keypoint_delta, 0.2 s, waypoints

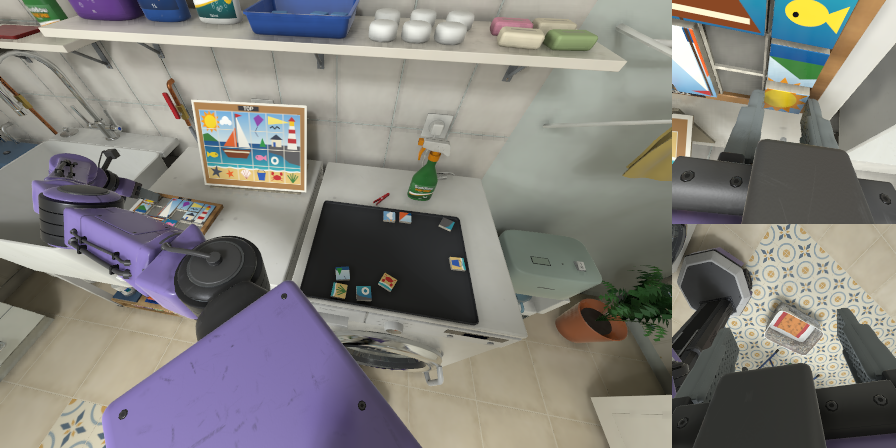R 519 144 -373, 0 100 0, 64 0 -77, 94. L -629 568 556, 11 88 47, -97 0 22, 36. Base. Head 50 52. Camera 608, 0 79 61, 100 0 0

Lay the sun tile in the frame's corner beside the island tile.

R500500500 L500504500510500498490500502 B500500500 E499500
